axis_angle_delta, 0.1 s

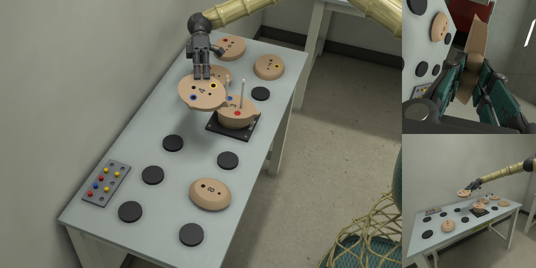R 820 -101 1021, -34 92 -21, -7 20 98, 22. Base. Camera 483 945 1932, 21 -65 -73, -95 -31 0

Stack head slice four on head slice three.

position: -3.2 -4.4 2.5; rotation: 0.89 0.29 0.36 7.0; gripper: 0.0
base: 0.0 0.0 0.0
